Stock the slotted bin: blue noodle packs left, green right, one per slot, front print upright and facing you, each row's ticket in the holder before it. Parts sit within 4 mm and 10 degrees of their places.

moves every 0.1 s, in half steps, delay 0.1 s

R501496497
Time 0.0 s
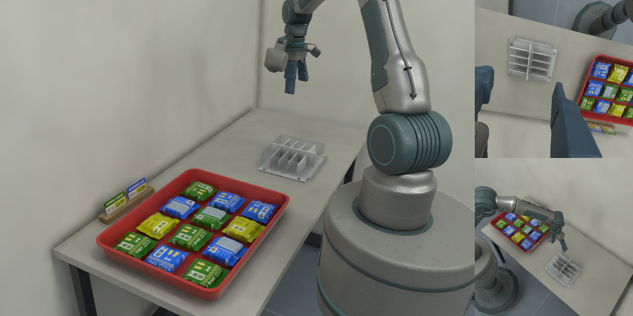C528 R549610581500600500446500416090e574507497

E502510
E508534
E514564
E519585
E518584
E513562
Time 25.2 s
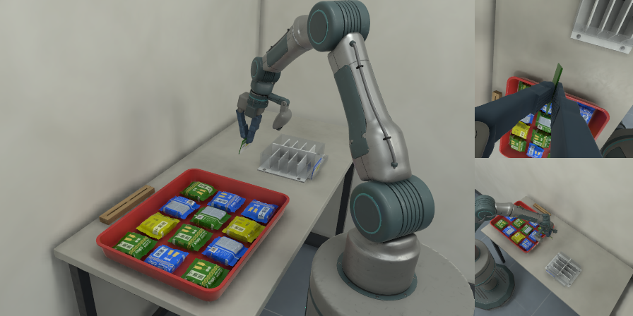C528 R520649568481598509586521453002e561540484

R623522556503500501500
R623522556
R623520556
R623522557
R621522557502500499500
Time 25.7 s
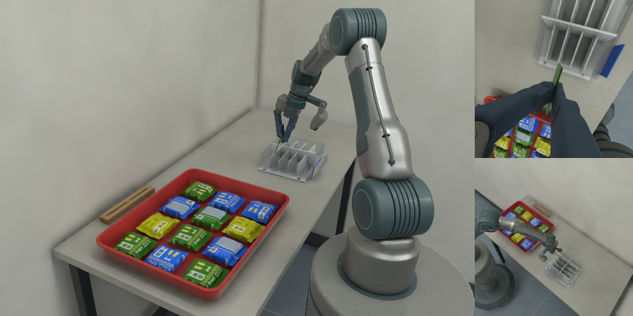C528 R552656583480597510586522454002e574546494

R623522557
R623520557
R623522557
R621526558
R614536557502500499500
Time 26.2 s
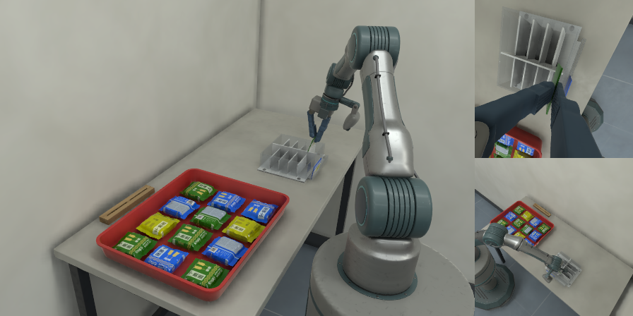C528 R584662599480597510586522454002e590559506

R579550546
R542560532
R511546517502500499500
R498524505
R496506500
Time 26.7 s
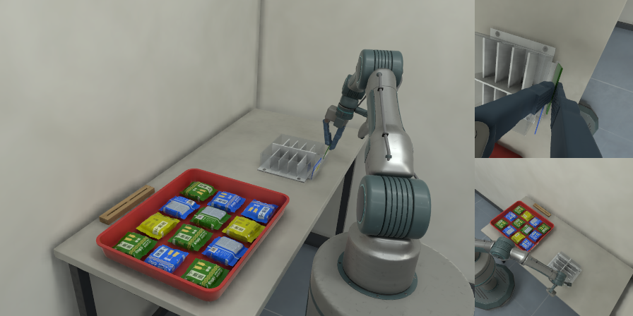C528 R595674607480597510586523454002e596573514

hold
hold
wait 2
R500496496
R497496495
hold
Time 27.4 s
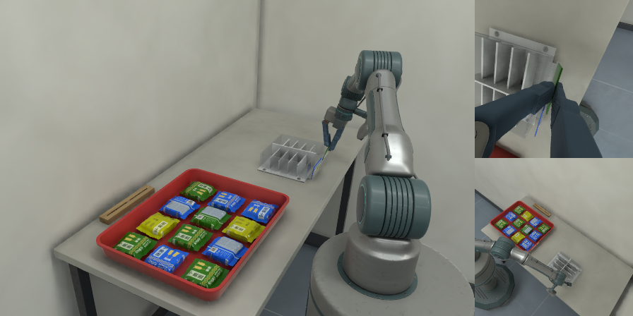C528 R595675607480597511586523454002e595573514

hold
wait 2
R500500496
R500504496
R500506496
R498506496501500502500
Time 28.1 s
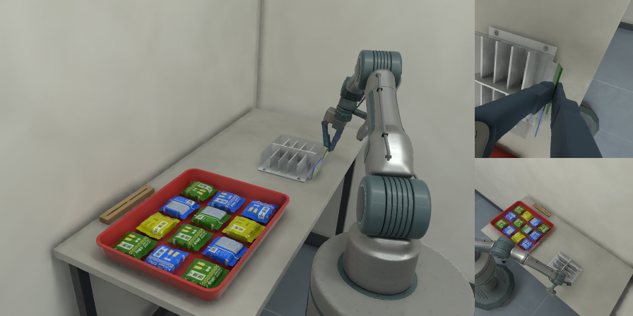C528 R594676606480597511586523454002e595573514

R498506496
R500506496
R499504498
R499504498
R499504498
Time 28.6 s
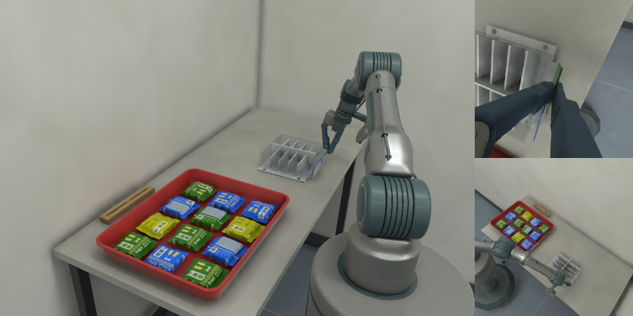C528 R594678607479597511586523454002e595574514

R498504496
R499504498
R501504497
R501504497
R500504496
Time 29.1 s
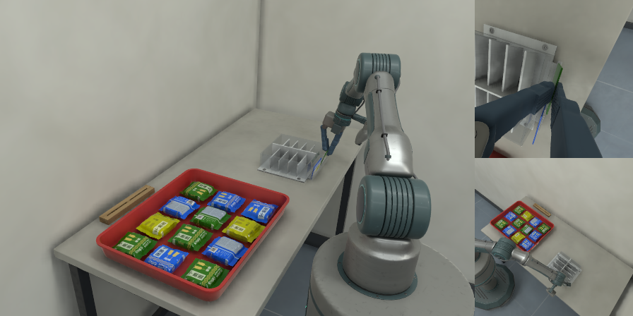C528 R594680607479597511586523454002e595575515

hold
hold
hold
R501496497500500500510
R501496497500500500506
hold
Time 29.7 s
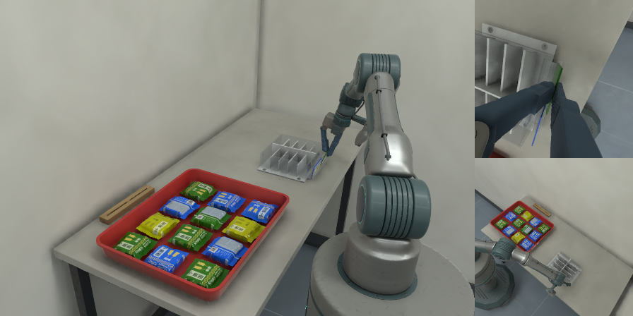C528 R593681606479597511586523454013e595575515

hold
hold
R501494497
R503488496
R504476495
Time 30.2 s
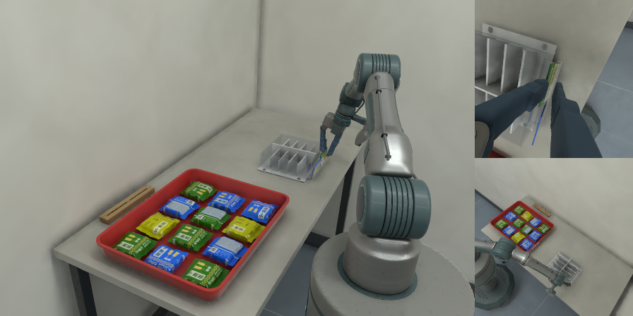C528 R594680606479597511586523454012e595575515

R504466495
R503458496
R502458499
R501472497
R501488497
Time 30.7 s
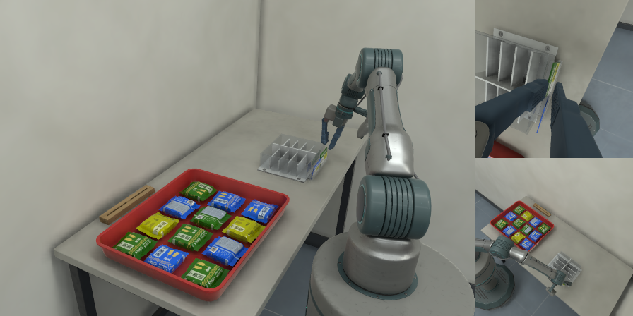C528 R594672606479597511586523454012e595571513

hold
hold
R498488496500500500540
R494478492500500500540
R465470473500502500540
R432472452497506499540
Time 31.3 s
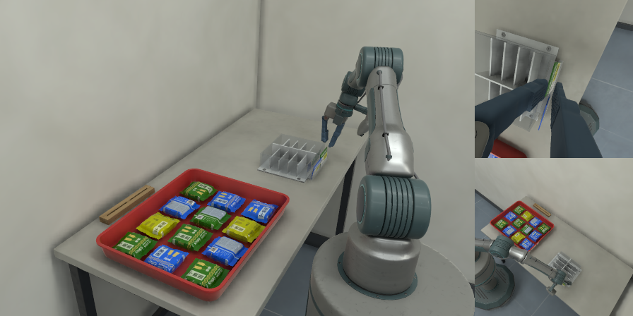C528 R592669605479597511586523454041e594567511

R406480435494514497540
R395490426490522494538
R391494423486530492500
R392494423483536489500
R392496423483540488500
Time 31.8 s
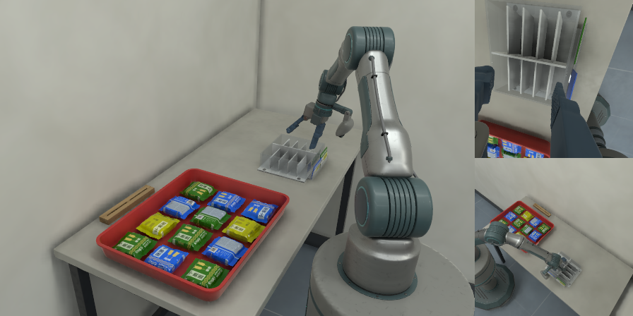C528 R565666587487599505574513434090e578554501

R393496423484542488500
R392494424484544487500
R390494426485544487500
R390496427488544486500
R390496427489544484500
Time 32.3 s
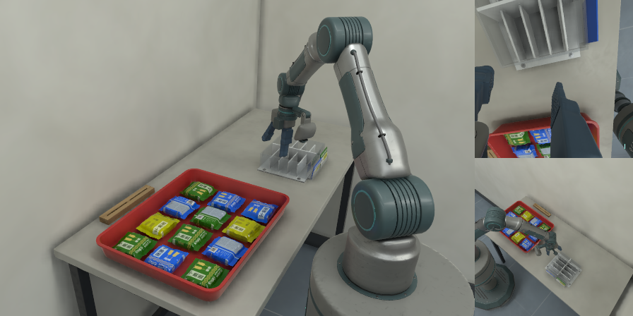C528 R539666570498600496548497412090e561550495

R390496428490544484500
R388496430490544483500
R388496430491544483500
R389498430494544480500
R389500432495542479500
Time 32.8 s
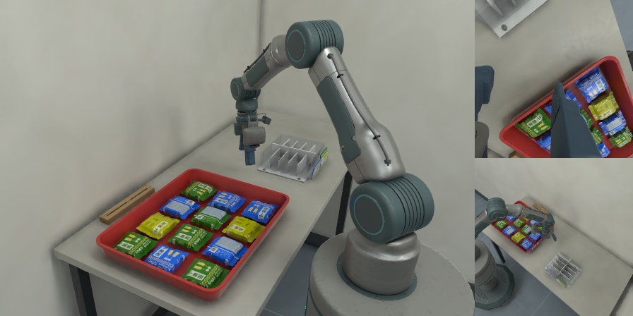C528 R510666552511598486508485401090e542554490

R388500433495542480500
R387502433496544480500
R386502433498544478500
R385502432498540478500
R386502432499536480500
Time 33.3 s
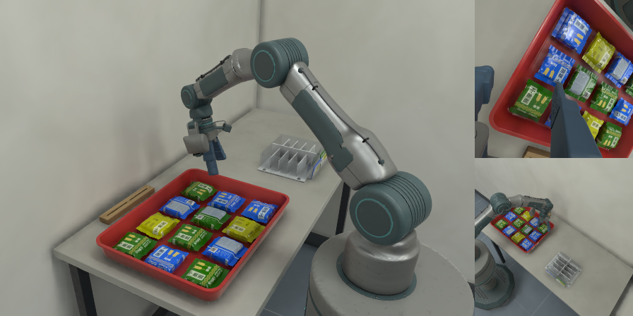C528 R480666535523594477468485407090e522567486

R387504432501530483500
R391508432501524487500
R405520439500514491500
R426530451
R460530470500502500500
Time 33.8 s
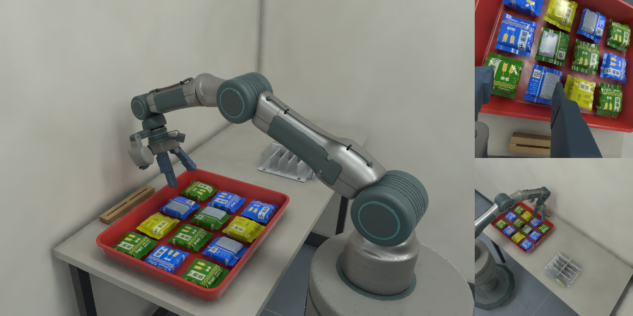C528 R452670519531591472447491415090e505588481

R488520486
R502508499499502503500
R503502501
hold
hold
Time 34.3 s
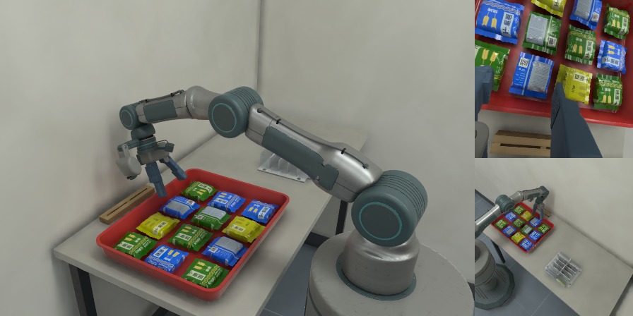C528 R449674516530591471446491416090e504590481

hold
hold
R506498499
hold
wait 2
R500520500503498501500
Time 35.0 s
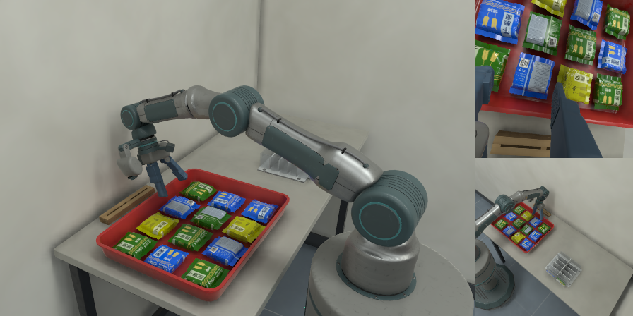C528 R449674517530591471446491416090e504590481

R498544501504498502500
R497566499
R498568497
R500554496
R500528496
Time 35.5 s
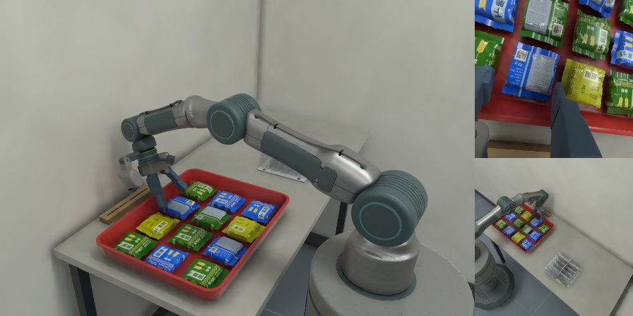C528 R448688517529592472447491415090e502598482

R501508497
hold
hold
hold
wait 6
R507498505500500500460
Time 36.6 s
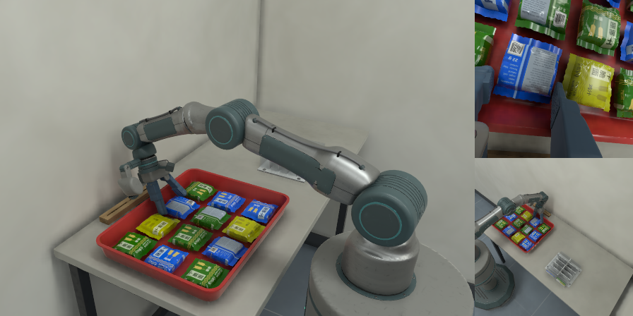C528 R448690516529592473447491415090e502598482

R512498514500500500460
R511498512500500500460
R506498503500500500490
R501498497500500500494
R501496497
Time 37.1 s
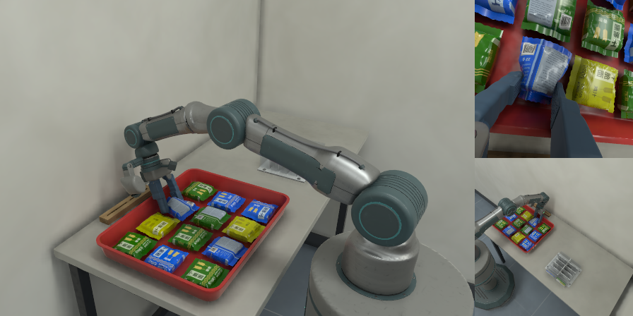C528 R449690519529592472447491415064e503599483

R501494497
R503490498
R503480498501500502500
R504464500
R516434507500502504500
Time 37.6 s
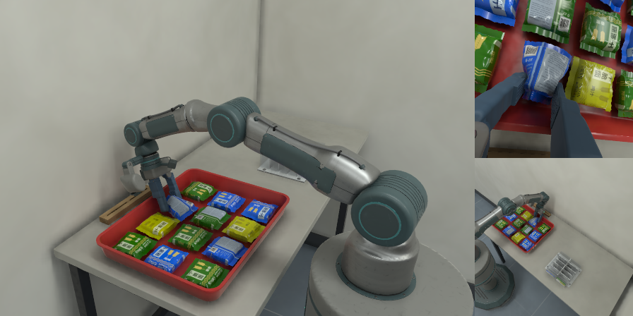C528 R449687519529592473447491415046e503596482

R534410520498504508500
R560406537489504518500
R582420550482502524500
R594436557476500534500
R596442559475500546500
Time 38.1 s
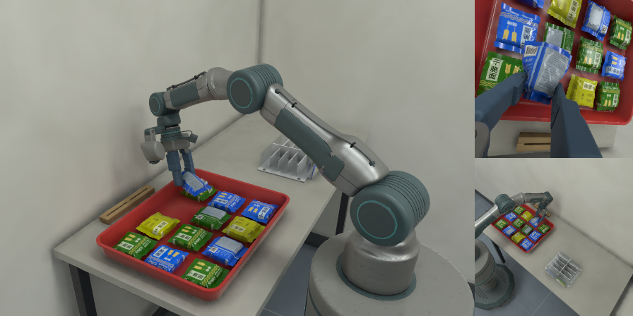C528 R465667529511592462449473418046e520573489

R598446560480500553500
R599448559488502557500
R598450558496506557500
R599452557503508558500
R600456561512510557500
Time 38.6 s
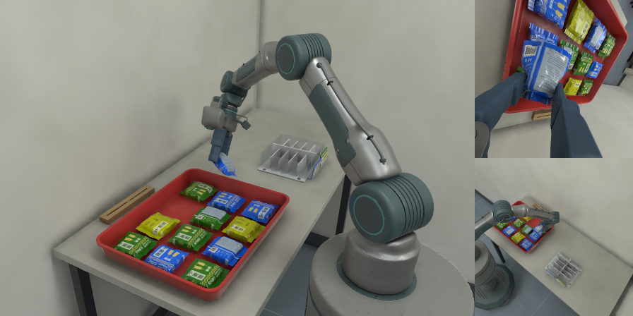C528 R491654545465582455469444423046e549558497

R603462562519514555500
R605470564527516551500
R607478565533520545500
R609486568539522539500
R610494570544524536500
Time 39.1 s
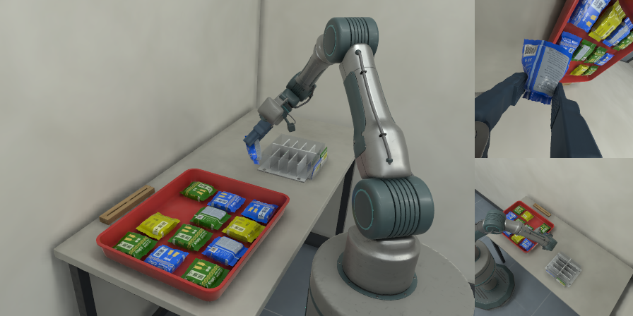C528 R518647562427565482480454413046e574549497

R612498572549526526500
R613500573552528519500
R610500574547526509500
R606502576540524503500
R586508574528518498500
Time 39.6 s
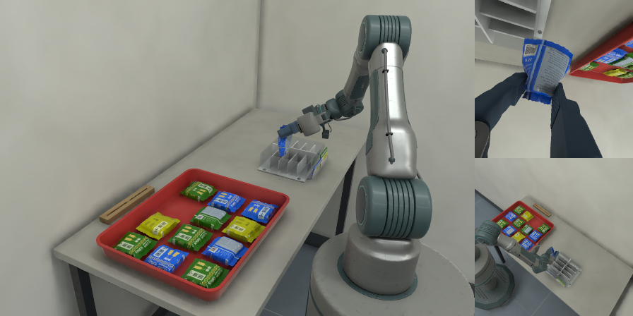C528 R550648584418551527463490408046e592550497

R560512564518512498500
R525512541
R498510517502500499500
hold
hold
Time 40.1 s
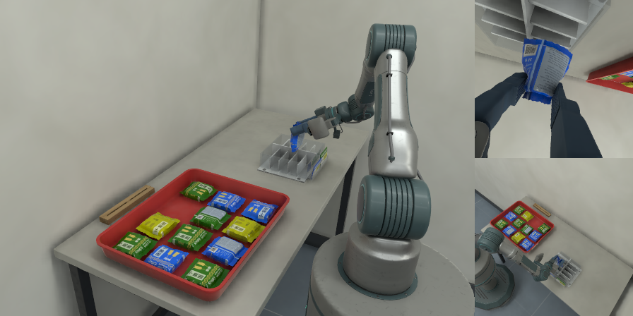C528 R554651592420551531461495408046e595555501

R501496497
hold
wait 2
R498496497
hold
R498496497
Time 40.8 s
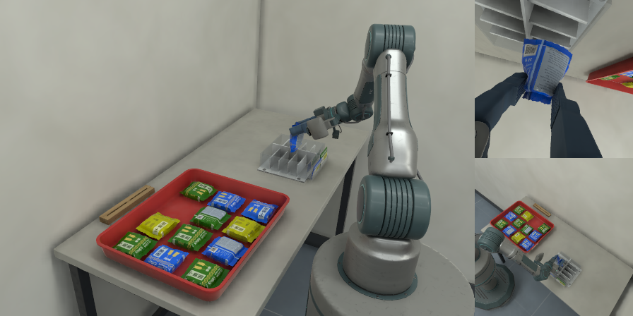C528 R554651592420551532460495408046e595555501

hold
hold
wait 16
R483500507504498503500
R466504517506496503500
R449512528506496503500
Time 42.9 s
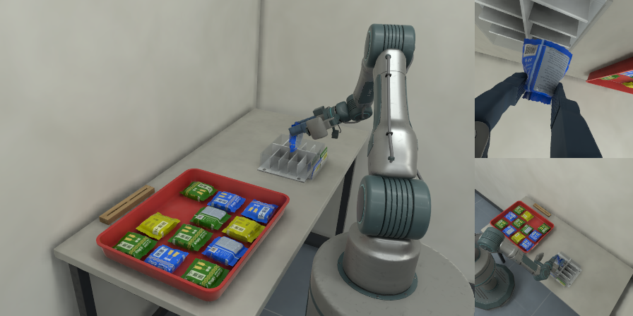C528 R552651593419549532461496408046e594556503

R446520530506496504500
R456538524502498504500
R473554513499498503500
R488562503495500503500
R497560499494500501500
